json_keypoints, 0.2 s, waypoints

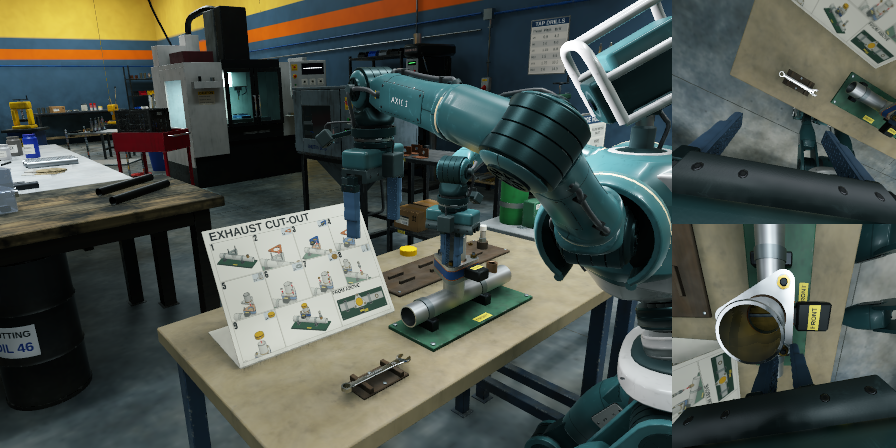R 367 28 154, 0 0 -100, -100 2 0, 17. L 352 370 336, 0 0 -100, 0 -100 0, 110. Base. Camera -59 1002 554, 59 -76 -28, -80 -60 -4
{"right": {"points": [367.2, 27.1, 273.9, 385.3, 27.3, 153.8, 347.9, 27.9, 154.0]}, "left": {"points": [351.5, 370.4, 455.8, 351.7, 305.4, 335.7, 351.5, 435.4, 335.8]}, "base": [0.0, 0.0, 0.000]}

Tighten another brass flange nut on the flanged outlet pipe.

{"right": {"points": [364.3, 26.3, 273.9, 381.2, 35.3, 154.0, 347.5, 19.2, 153.9]}, "left": {"points": [351.7, 370.4, 455.4, 351.8, 305.5, 335.4, 351.6, 435.5, 335.4]}, "base": [0.1, 0.0, 0.000]}
